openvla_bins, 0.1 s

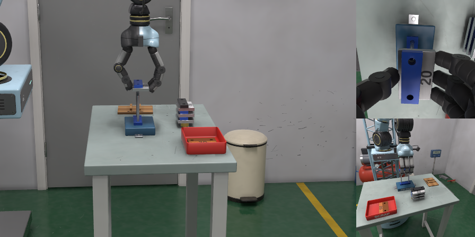R -114 -107 1795, -1 96 27, 100 -2 10, 44, tips 0 -35 175, 30 33 178, 0 33 178, -30 33 178. Camera 533, 1 -96 -27

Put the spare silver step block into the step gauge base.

128 130 129 128 128 128 50 128 128 128 128 128 128 128 128 128 128 128 128
